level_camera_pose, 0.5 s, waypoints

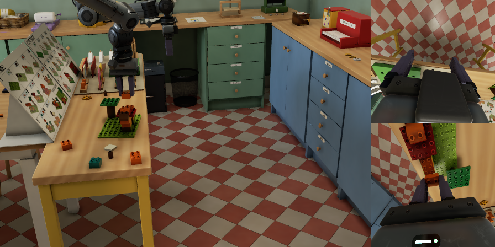R -236 515 1484, 0 100 0, -100 0 9, 31. L -99 495 2014, 0 100 0, 9 0 -100, 94. Base. Camera 1389, -2 40 92, 100 4 0
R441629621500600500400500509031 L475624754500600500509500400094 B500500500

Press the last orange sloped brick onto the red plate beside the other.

R442633605500600500400500508022
